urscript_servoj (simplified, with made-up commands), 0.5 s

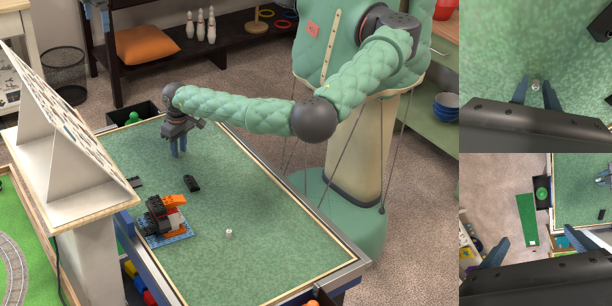R joints 104 59 -86 98 -81 105 -140, 774 -411 370, 0 0 -100, 0 100 0, 110. L joints 91 23 -105 103 87 -75 6, 708 -56 33, 0 0 -100, 97 26 0, 29. Torso joints 565. Base. Camera 1488 1254 1198, -48 -63 -61, -80 60 1
right: servoj([1.8173, 1.0324, -1.5007, 1.7035, -1.4117, 1.8273, -2.4462])
right: rq_move(0)
left: servoj([1.5880, 0.3958, -1.8302, 1.8012, 1.5174, -1.3147, 0.1021])
left: rq_move(187)
set_torso([0.565])
set_base([0.000, 0.000, 0.0000])

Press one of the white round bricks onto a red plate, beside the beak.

left: servoj([1.5922, 0.3967, -1.8323, 1.7996, 1.5226, -1.3145, 0.0983])
left: rq_move(254)
set_base([0.000, 0.000, 0.0001])
